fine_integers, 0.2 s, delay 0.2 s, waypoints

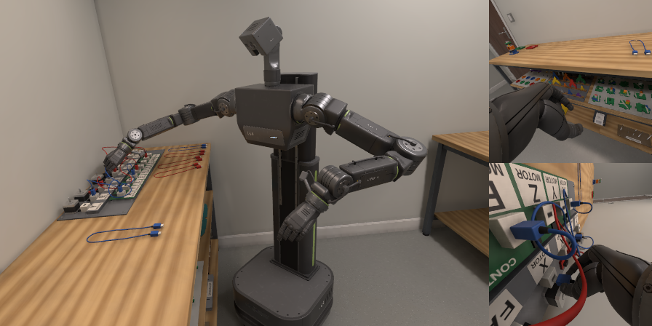R 503 -598 59, 51 -47 -72, 71 70 4, 7, tips 12 26 104, 13 51 105, 6 38 53, -8 36 47, -18 35 42. L 425 298 50, -1 -48 -88, -100 0 1, 17, tips 12 -19 104, 13 -60 105, 5 -36 62, -8 -34 56, -18 -33 50. Base. Camera 994 679 526, -69 -63 -36, -65 76 -6
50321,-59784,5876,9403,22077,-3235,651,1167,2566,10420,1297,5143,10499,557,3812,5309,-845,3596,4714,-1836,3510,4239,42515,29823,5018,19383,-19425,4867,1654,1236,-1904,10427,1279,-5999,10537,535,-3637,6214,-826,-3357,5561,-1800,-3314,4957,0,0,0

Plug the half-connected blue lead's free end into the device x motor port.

50336,-59753,6215,9485,22069,-3253,0,1372,3604,10136,1490,4157,10236,554,3814,5301,-854,3615,4712,-1777,3416,4312,42463,29859,5044,19384,-19428,4871,1592,1219,-1908,10481,1266,-5995,10537,530,-3539,6152,-828,-3362,5591,-1781,-3315,4954,-5,-13,2
